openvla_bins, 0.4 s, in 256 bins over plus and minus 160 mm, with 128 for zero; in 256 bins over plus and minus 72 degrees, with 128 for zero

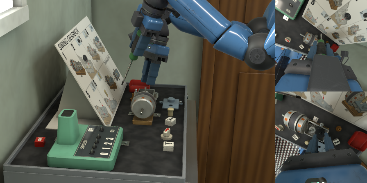R 35 -38 1521, -22 96 16, -49 -25 83, 25. L -2 -129 1363, -34 76 55, -29 -64 71, 30. Base. Camera 596, 2 -94 -35

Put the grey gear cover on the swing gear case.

101 130 117 143 141 113 67 127 147 76 162 96 126 0 128 128 128
